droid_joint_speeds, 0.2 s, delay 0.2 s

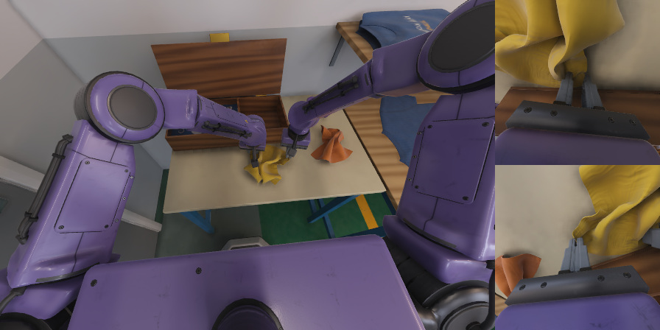R joints 137 9 11 108 -16 -38 49, 475 -213 40, 0 0 -100, 26 97 0, 2. L joints 118 -14 38 83 -55 -42 80, 526 -70 17, 31 -6 -95, 20 98 0, 21. Torso joints 699. Base. Head -6 60. Camera 116 -6 608, 50 -5 -87, -10 -100 0

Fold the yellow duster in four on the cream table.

[0.00, 0.00, 0.00, 0.00, 0.00, 0.00, 0.00, 0.98, 0.00, 0.00, 0.00, 0.00, 0.00, 0.00, 0.01, 0.92, 0.000, 0.000, 0.000, 0.00, 0.00, 0.00]
